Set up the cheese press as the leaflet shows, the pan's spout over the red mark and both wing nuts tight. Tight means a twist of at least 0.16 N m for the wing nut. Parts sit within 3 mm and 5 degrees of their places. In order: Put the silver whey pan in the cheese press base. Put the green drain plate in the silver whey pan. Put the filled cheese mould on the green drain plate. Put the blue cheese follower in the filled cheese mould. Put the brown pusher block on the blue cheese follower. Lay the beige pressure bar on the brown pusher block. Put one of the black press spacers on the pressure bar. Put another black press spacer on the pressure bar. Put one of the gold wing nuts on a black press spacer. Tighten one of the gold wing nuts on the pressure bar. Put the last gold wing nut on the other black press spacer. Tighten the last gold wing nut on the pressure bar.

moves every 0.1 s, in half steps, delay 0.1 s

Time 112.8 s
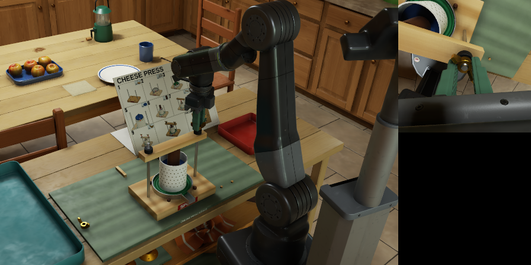C532 R516699570500600500564500577019e551587503

R501498498500618500500
R501498498500618500500
R501498498500616500500
R501498498500616500500
R501498498500616500500
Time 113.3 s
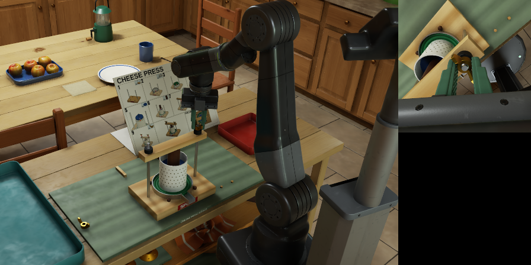C532 R516699570500600500598500478019e551588503

R501498498500616500500
R501498498502616501500
R501498498502612501500
R501500498500594500500
R501500498500574500500
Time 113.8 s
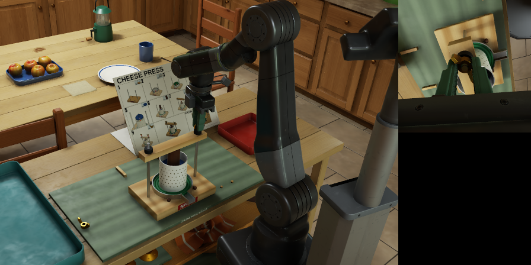C532 R516700570500600500533500405019e551588503

R501498498500560500500
R501498498499550502507
R501498498499542502500
R501498498500534500500
R501498498500526500500
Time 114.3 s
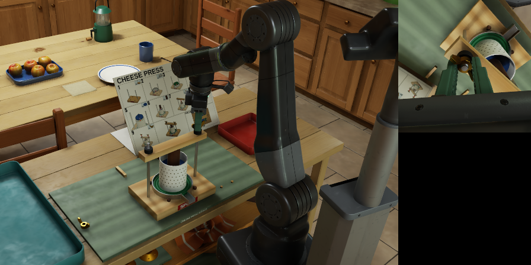C532 R516700570500600500489500401019e551587503

R501498498500520500500
R501498498500514500500
R501498498500508500507
hold
R501498498500504500507
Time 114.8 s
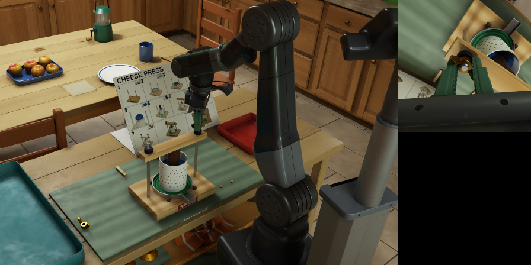C532 R516700570500600500481500402020e551587503

R501498498500504500525
hold
hold
R503500499
hold
hold
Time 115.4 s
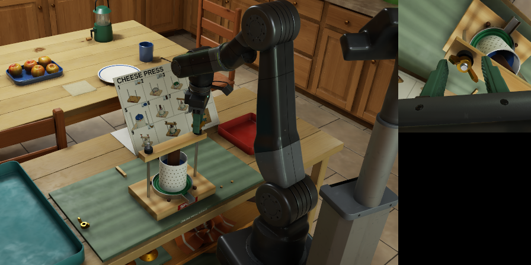C532 R516700570500600500480500402045e551587503

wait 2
R501474498
R497448495500496500497
R482432476500478500500
R466432456500458500500
R449446440500442500500
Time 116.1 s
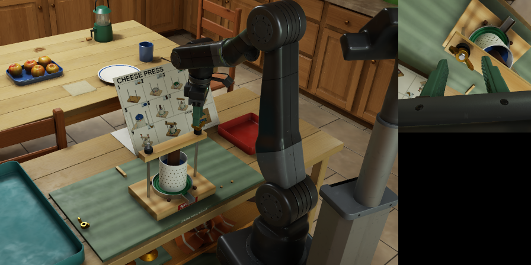C532 R513689567500600500491500400045e555585495

R443464434500436500500
R438480430499434502500
R435492432497434501500
R433508433498434499500
R430522434500434500500
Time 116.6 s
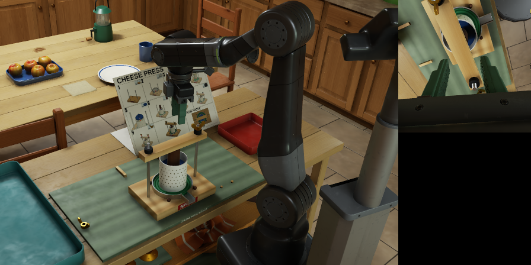C532 R497682549500600500549500413042e554584489

R430536434499434502500
R429548438499434502500
R429558445500438500500
R432564450500440500500
R433570454497442501500
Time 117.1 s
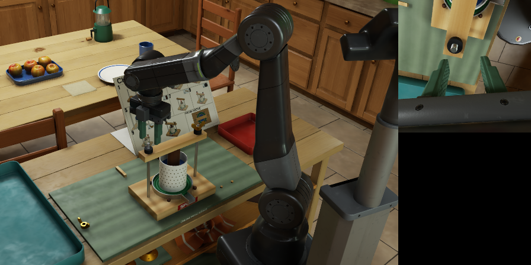C532 R477694533501600501590500457042e541588489

R435574459497442501500
R436576463499442502500
R435578465499442502500
R435578467499440502500
R436578470499438502500
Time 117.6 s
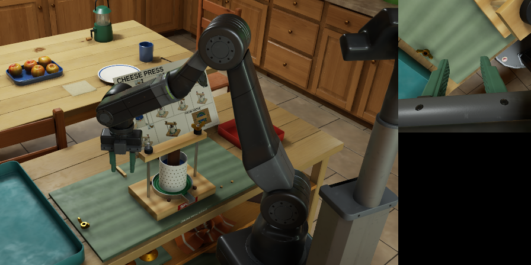C532 R458715522500600500599500512042e519597490

R436574472499436502500
R435572474500434500500
R435570474500434500500
R437566474499436502500
R448554478499448502500
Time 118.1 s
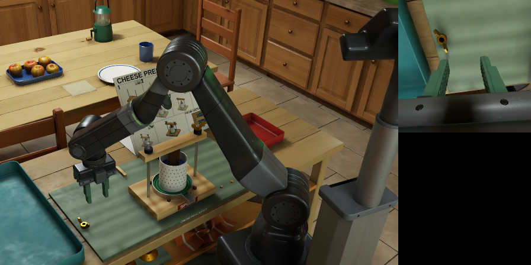C532 R440736515501600500574499567042e498612489

R463540484499464502500
R481520492499480502500
R497506497
hold
hold
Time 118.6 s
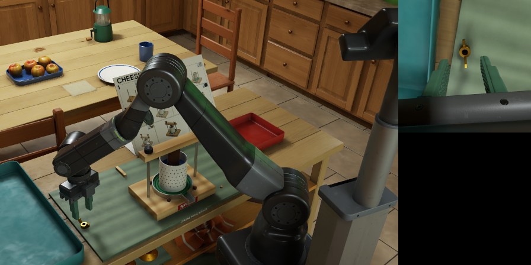C532 R433743512500600500557500583042e493618488

hold
hold
hold
R504498501
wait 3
R501516498
R501536498502502501500
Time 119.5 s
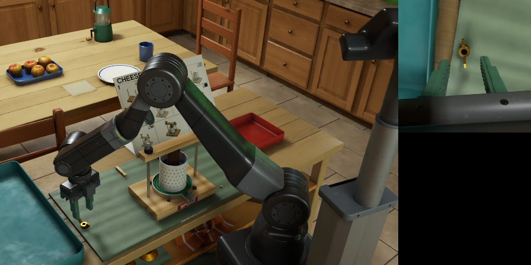C532 R433743512500600500557500582042e492618488

R502548501
R502546501500502500500
R502538501
R503526499
R503514499
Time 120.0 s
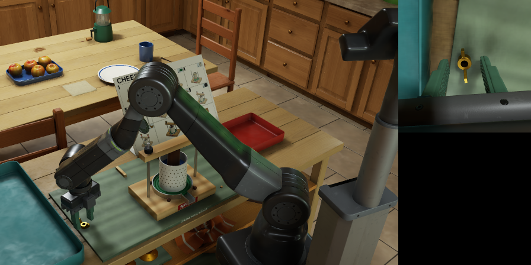C532 R433755512500600500558500581042e487625489

R503502499
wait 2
R502498501500500500460
R502498501500500500460
R503498499500500500460
R503498499
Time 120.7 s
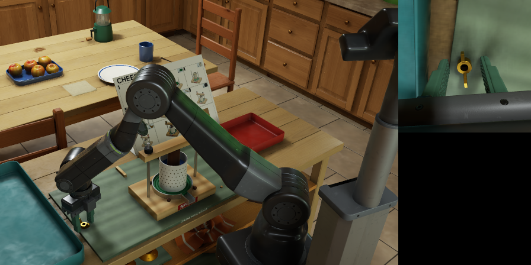C532 R433756512500600500558500581042e486625489

R503498499500500500461
hold
R502494501
R504472501499498502500
R508444502499494502500
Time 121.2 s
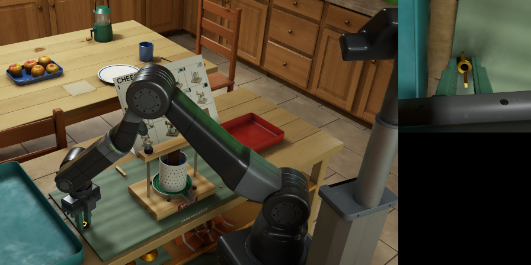C532 R433755512500600500558500582019e488624489

R518418510500482500500
R529406515501470498500
R539402523500462500500
R546404527500456500500
R552408529501450498500
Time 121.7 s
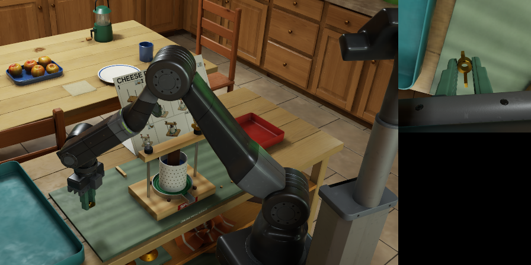C532 R440732516499600500536500593019e503608490

R551410531501446498500
R554412534500444500500
R557414532500444500500
R559416533500442500500
R560416535502442501500
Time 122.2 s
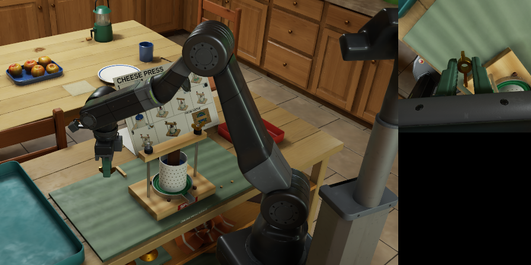C532 R454709525499600500485500599019e523595491

R562418538503440499500
R565422539501440498500
R569430540500438500500
R571442541500438500500
R562462536501448498500
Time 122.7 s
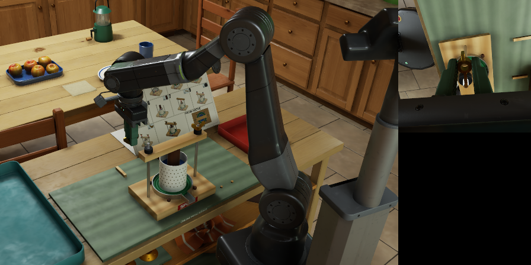C532 R471688535499600500434500575019e543587490

R546482527501462498500
R525494514500480500500
hold
R502500501
hold
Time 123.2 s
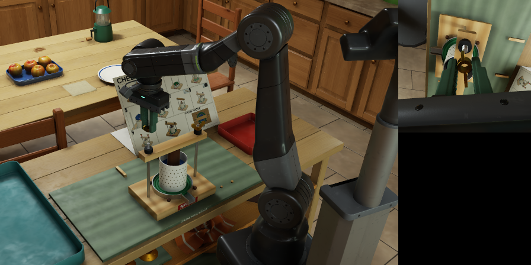C532 R479685540500600500419500558019e546586490

hold
hold
R500516500
R500536500
R501544498
R503540499
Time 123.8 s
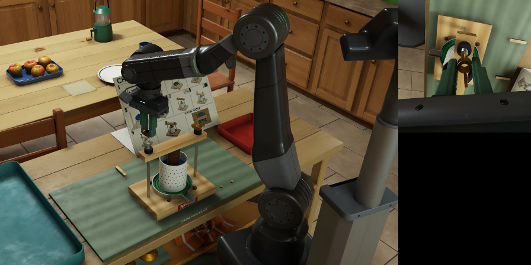C532 R479691540500600500419500558019e544587491

R503528499
R502518501
R502512501
R503512499
R503512499
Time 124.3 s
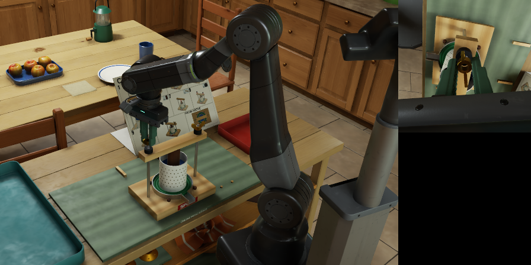C532 R479697540500600500419500558019e541588493

R503512499
hold
hold
R503502499500548500500
R503502499500596500500
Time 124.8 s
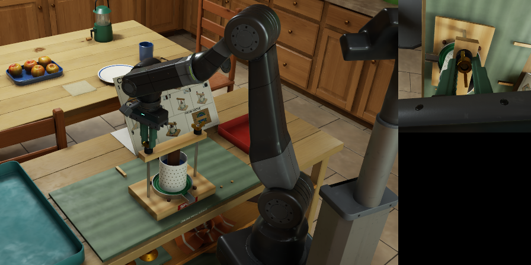C532 R479698540500600500427500569019e540588493

R503502499500614500500
R503502499500616500500
R503502499500616500500
R503502499500616500500
R503502499500616500500
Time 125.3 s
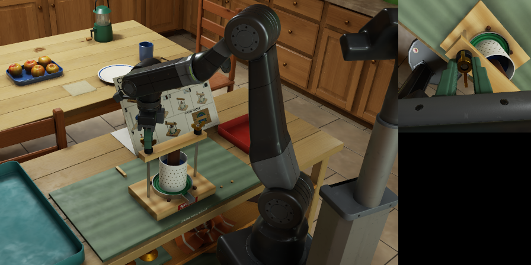C532 R479698540500600500525500597019e540588493

R503502499500616500500
R503502499500616500500
R503502499500616500500
R503502499500618500500
R503502499500618500500
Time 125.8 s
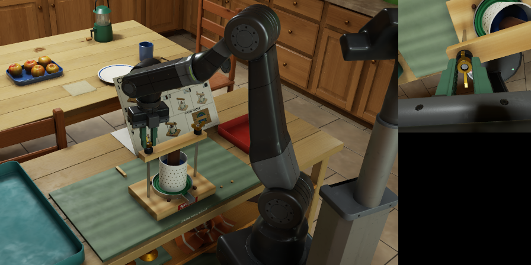C532 R479698540500600500597500524019e540588493

R503502499500616500500
R503502499500616500500
R503502499499616502500
R503502499499616502500
R503502499500616500500
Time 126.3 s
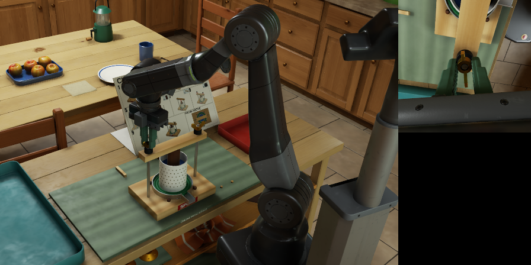C532 R479699540500600500567500426019e540588493

R503502499500618500500
R503502499500618500500
R503502499500608500537
R503502499500568500500
R503502499500526500500
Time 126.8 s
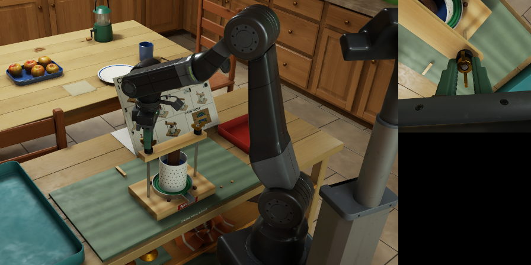C532 R479699540500600500480500402019e540588493

hold
hold
hold
hold
hold
R502498501500492500500
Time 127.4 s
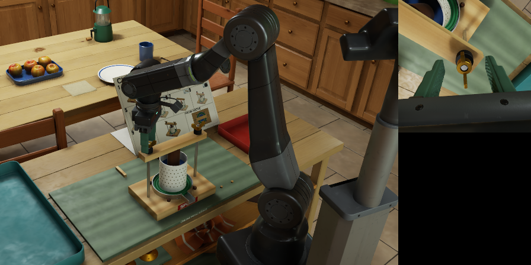C532 R479699540500600500478500402056e540588493

R502498501500450500500
R502498501500406500500
R503498499500386500500
R503498499500382500500
R503498499500380500500
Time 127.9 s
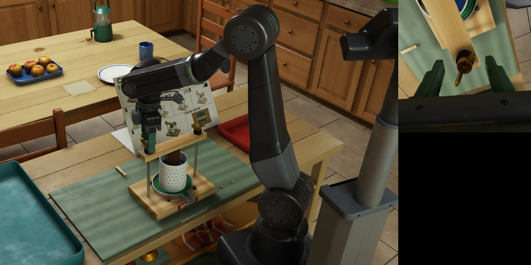C532 R479699540500600500555500417056e540588493

R502498501500380500500
R502498501500380500500
R502500501500380500500
R503500499500380500500
R503498499498380499500
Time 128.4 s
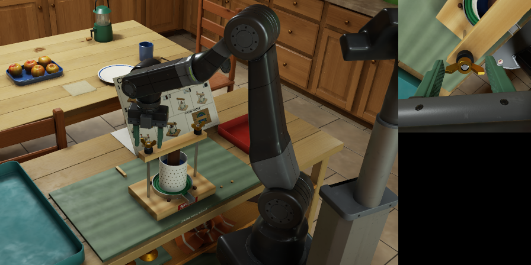C532 R479699540500600501599500514056e540588493

R503498499500380500500
R502498501500382500500
R503498499500382500500
R503498499500380500500
R503500499500380500500
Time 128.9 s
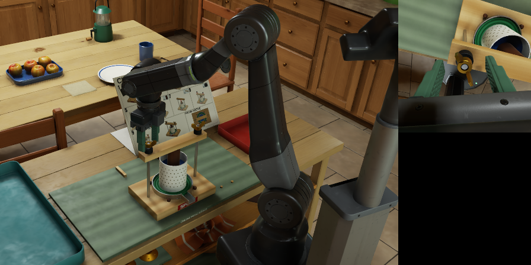C532 R479699540500600500531500595056e540588493

R502498501500380500500
R502498501500380500500
R502498501500382500500
R503500499502382501500
R503500499502380501500
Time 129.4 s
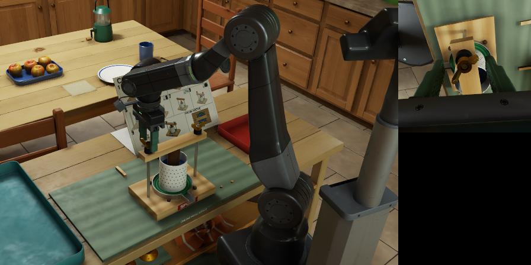C532 R479699540500600500428500569056e540588493

R503498499500380500500
R502498501500380500500
R502498501500380500500
R503498499500380500500
R503498499500382500500
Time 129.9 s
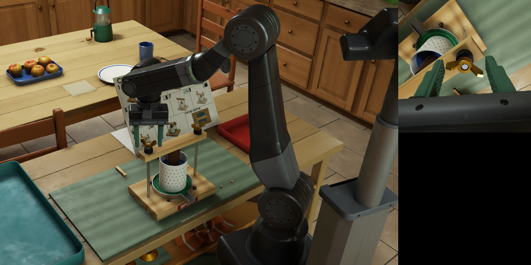C532 R479698540500600500407500464056e540588493

R503498499500390500460
R502498501500430500460
R502498501500474500460
R502500501499496502460
R503500499499500502468
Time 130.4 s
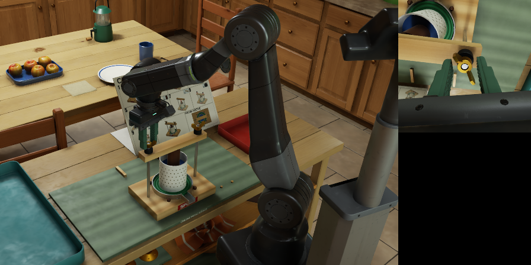C532 R479698540500600500438500422018e540588493

hold
hold
hold
R503500499500550500500
R503500499500600500500
R503500499500618500500
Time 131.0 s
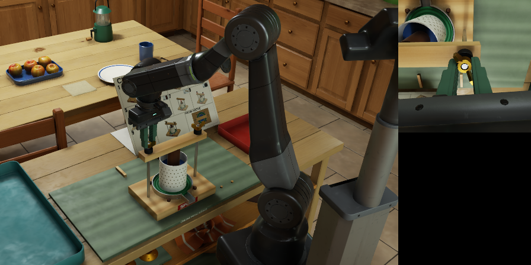C532 R479698540500600500414500449018e540588493

R503500499500620500500
R503500499500620500500
R503500499500620500500
R503500499500620500500
R503500499499620502500
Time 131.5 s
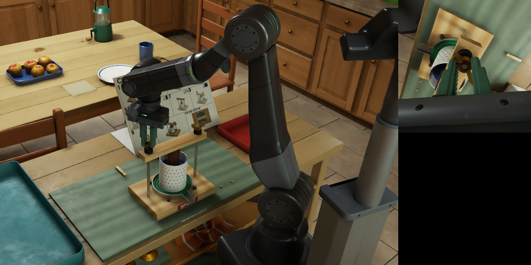C532 R479698540500600500417500555018e540588493

R503500499499620502500
R503500499500620500500
R503500499500620500500
R503500499500620500500
R503500499500618500500
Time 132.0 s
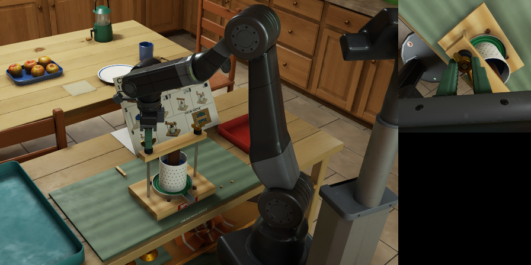C532 R479698540500600500514500599018e540588493

R503500499499618502500
R503500499499620502500
R503500499500620500500
R503500499498620499500
R503500499499620502500
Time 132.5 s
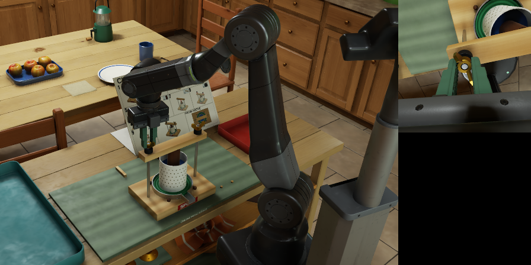C532 R479698540500600500595500531018e540588493

R503500499500620500500
R503500499500620500500
R503500499500620500500
R503500499500620500500
R503500499499620502500
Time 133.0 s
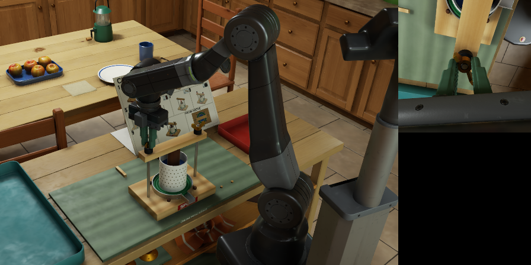C532 R479699540500600500569500428018e540588493

R503500499499620502500
R503500499500620500500
R503500499500610500538
R503500499500570500500
hold
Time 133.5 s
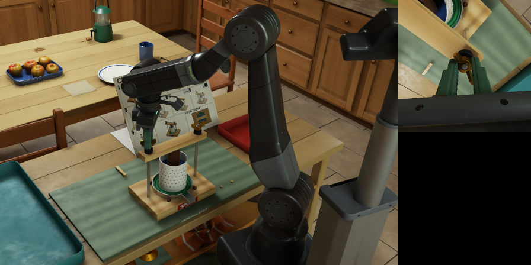C532 R479699540500600500480500402018e540588493

hold
hold
hold
R502498501
hold
R502498501500492500500
